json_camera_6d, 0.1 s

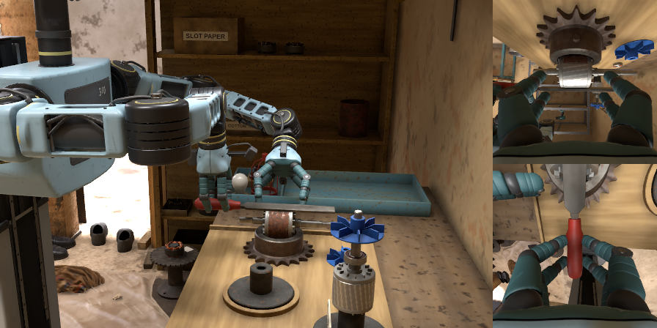R -60 82 1182, 7 91 40, -10 41 -91, 15, tips 19 -16 130, 19 16 130, -19 17 130, -19 -17 130. L 76 77 1222, -10 77 -63, 99 5 -10, 81, tips 19 48 131, 19 -49 131, -19 -48 132, -19 48 131. Camera 1346, 0 -96 -29
{"right": {"position": [-0.060, 0.082, 1.182], "rotation": [0.992, -0.023, -0.120, -0.100, 0.409, -0.907], "gripper": 0.015, "thumb": [0.019, -0.016, 0.130], "index": [0.019, 0.016, 0.130], "middle": [-0.019, 0.017, 0.130], "ring": [-0.019, -0.017, 0.130]}, "left": {"position": [0.076, 0.077, 1.222], "rotation": [0.050, 0.632, 0.773, 0.994, 0.047, -0.102], "gripper": 0.081, "thumb": [0.019, 0.048, 0.131], "index": [0.019, -0.049, 0.131], "middle": [-0.019, -0.048, 0.132], "ring": [-0.019, 0.048, 0.131]}}

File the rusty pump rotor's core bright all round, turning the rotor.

{"right": {"position": [-0.087, 0.083, 1.183], "rotation": [0.990, -0.030, -0.134, -0.107, 0.450, -0.887], "gripper": 0.000, "thumb": [0.019, 0.015, 0.113], "index": [0.018, -0.030, 0.092], "middle": [-0.019, -0.031, 0.087], "ring": [-0.020, 0.031, 0.085]}, "left": {"position": [0.076, 0.073, 1.217], "rotation": [0.062, 0.562, 0.825, 0.994, 0.040, -0.103], "gripper": 0.081, "thumb": [0.019, 0.049, 0.131], "index": [0.019, -0.048, 0.131], "middle": [-0.019, -0.049, 0.131], "ring": [-0.019, 0.048, 0.131]}}
